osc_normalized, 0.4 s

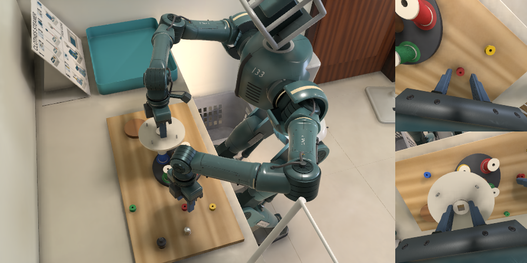R 457 88 152, 0 0 -100, -1 100 0, 35. L 446 314 55, 0 0 -100, -35 94 0, 43. Base. Camera 602 914 1045, -21 -64 -74, -95 31 0

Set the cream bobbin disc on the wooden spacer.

[-0.158, 0.340, -0.030, 0.000, 0.000, 0.000, 0.53, 0.000, 0.000, 0.000, 0.000, 0.000, 0.000, 0.22, 0.000, 0.000, 0.000]
